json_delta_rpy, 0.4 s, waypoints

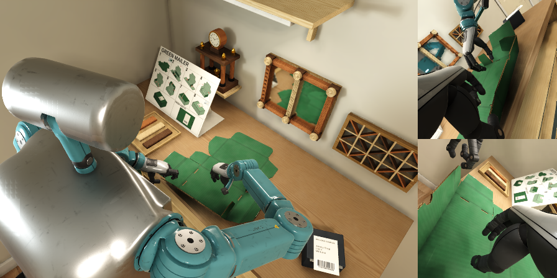R 444 -21 62, 0 1 -100, 25 97 1, 42, tips 15 18 124, 21 75 126, 4 76 125. L 314 146 69, 18 -17 -97, -70 67 -24, 27, tips 16 -18 107, 16 -77 108, 6 -43 74. Base. Camera -79 -398 1000, 53 44 -73, 64 -77 0

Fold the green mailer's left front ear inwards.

{"right": {"position": {"x": 2.0, "y": 1.2, "z": -31.3}, "rotation": {"roll": -0.5, "pitch": 0.0, "yaw": -0.4}, "grip": 0.45, "thumb": {"thumb_x": 0.1, "thumb_y": -0.5, "thumb_z": 0.0}, "index": {"index_x": 0.0, "index_y": 0.3, "index_z": 0.0}, "middle": {"middle_x": 0.0, "middle_y": 0.2, "middle_z": 0.1}}, "left": {"position": {"x": 7.5, "y": 1.3, "z": -28.2}, "rotation": {"roll": -0.8, "pitch": -0.5, "yaw": 1.4}, "grip": 0.31, "thumb": {"thumb_x": -0.3, "thumb_y": 2.3, "thumb_z": 0.1}, "index": {"index_x": -0.2, "index_y": -1.4, "index_z": -0.4}, "middle": {"middle_x": 0.0, "middle_y": -0.1, "middle_z": 0.9}}}
